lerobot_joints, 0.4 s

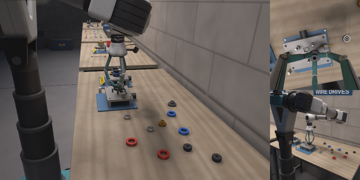R joints 71 18 -94 101 -110 84 34, 376 65 917, 0 1 -100, -63 -77 -1, 17, tips 0 -15 198, 12 7 199, -14 7 199. Torso joints 488. Base. Camera 308 -872 1281, 15 91 -38, 99 -15 2
{"j1.pos": 71.4, "j2.pos": 17.8, "j3.pos": -93.8, "j4.pos": 101.0, "j5.pos": -109.6, "j6.pos": 84.1, "j7.pos": 34.1, "grip.pos": 10, "thumb_x.pos": 0.0, "thumb_y.pos": -15.2, "thumb_z.pos": 198.4, "index_x.pos": 11.5, "index_y.pos": 7.3, "index_z.pos": 198.6, "middle_x.pos": -13.6, "middle_y.pos": 6.9, "middle_z.pos": 198.7, "t1.pos": 487.6, "forward.pos": 0.0, "left.pos": 0.0, "turn_left.pos": 0.0}

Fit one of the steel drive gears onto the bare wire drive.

{"j1.pos": 70.5, "j2.pos": 17.7, "j3.pos": -94.4, "j4.pos": 100.2, "j5.pos": -110.5, "j6.pos": 83.2, "j7.pos": 33.8, "grip.pos": 1, "thumb_x.pos": 0.0, "thumb_y.pos": -6.7, "thumb_z.pos": 196.0, "index_x.pos": 2.5, "index_y.pos": 0.7, "index_z.pos": 195.2, "middle_x.pos": -2.4, "middle_y.pos": -1.6, "middle_z.pos": 194.4, "t1.pos": 487.6, "forward.pos": 0.0, "left.pos": 0.1, "turn_left.pos": 0.0}
